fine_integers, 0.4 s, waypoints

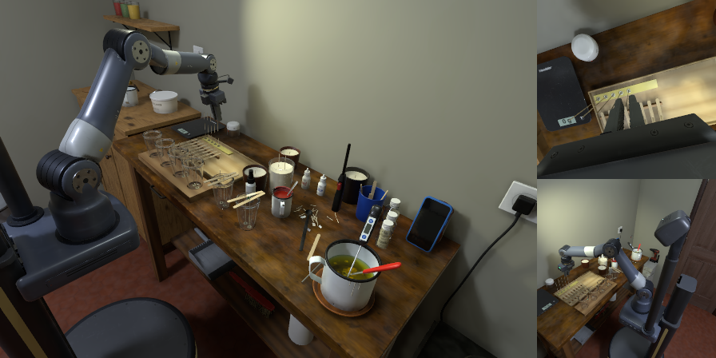R 652 172 145, 20 0 -98, 0 -100 0, 12. Base. Camera -57 -816 618, 61 58 -54, 71 -70 4
65249,17153,14513,31244,-65,3115,1182,0,0,0

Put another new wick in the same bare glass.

65229,17211,14446,31236,-61,3095,0,-1,-3,1
